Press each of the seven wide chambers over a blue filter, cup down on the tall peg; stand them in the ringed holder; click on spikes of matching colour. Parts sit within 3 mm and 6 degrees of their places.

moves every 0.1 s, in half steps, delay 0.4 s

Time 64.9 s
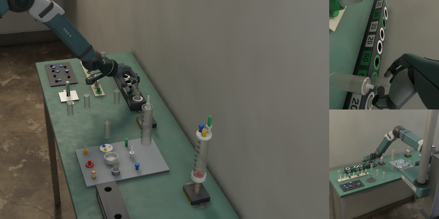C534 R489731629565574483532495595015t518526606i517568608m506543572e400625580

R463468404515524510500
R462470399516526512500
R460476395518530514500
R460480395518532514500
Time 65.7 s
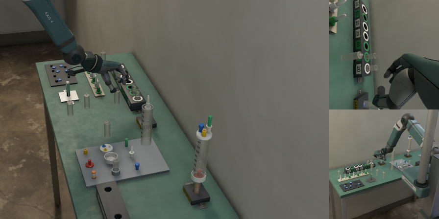C534 R476715601551584481556485582014t517527606i517567608m506543574e395600567

R459488391524542512500
R459490389524542510500
R459492389525544510500
R459492389527546509500
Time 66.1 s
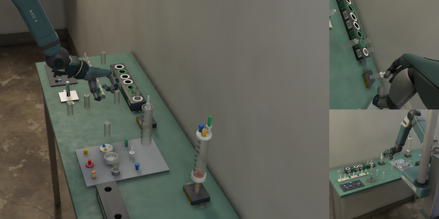C534 R468712582541590483573479565014t517527606i517567608m506543574e391591557

R459492389527546507500
R459494389526548505500
R457496389526550505500
R456496388526552505500
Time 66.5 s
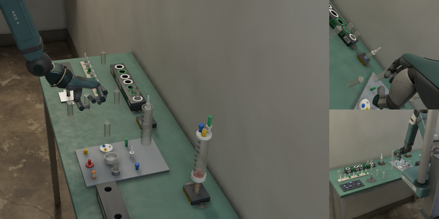C534 R456709558528595491592476532014t517527606i517567608m506543574e387584547

R455496390526552503500
R456498392525552501500
R462500392523550500500
R470502390522550498500
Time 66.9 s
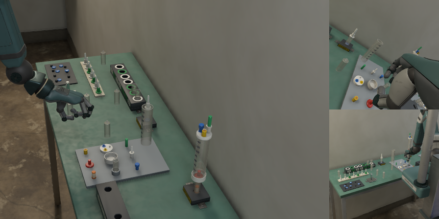C534 R447708537524597501597477494014t517527606i517567608m506543574e383580536

R471502388522552496500
R468502386522552496500
R462504386519552495500
R458506387519550493500
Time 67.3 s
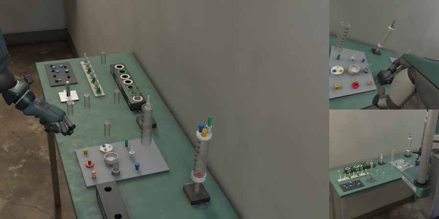C534 R439707518525596510590481460014t517527606i517567608m506543574e378577526

R451508391517550493500
R445508393517550493500
R439512399515548494500
R436514406512544492500
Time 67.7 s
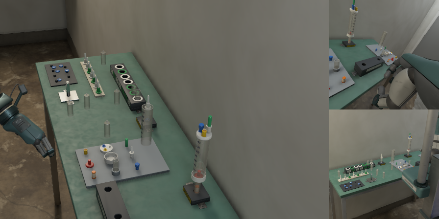C534 R431707494534593515565488425014t517527606i517567608m506543574e375577516

R446516417510538493500
R460516430507530494500
R476512451503520497500
R489506474502510499500
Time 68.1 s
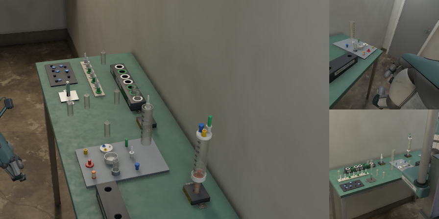C534 R420709473544589513535496407014t517527606i517567608m506543574e370578505

hold
hold
R502502499
B500500502
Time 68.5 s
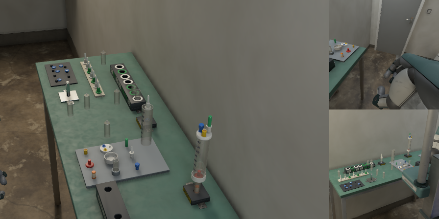C534 R413711461550586509517500401014t517527606i517567608m506543574e367581497

B500500507
B500500515
B500500524
B500500533
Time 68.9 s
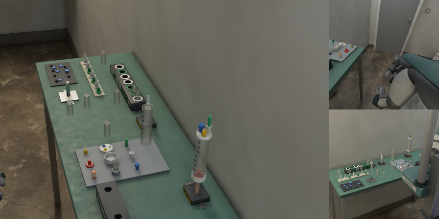C534 R412711460549587508516500401014t517527606i517567608m506543574e367581497

B500500541
B500500548
R503502503 B500500554
B500500561
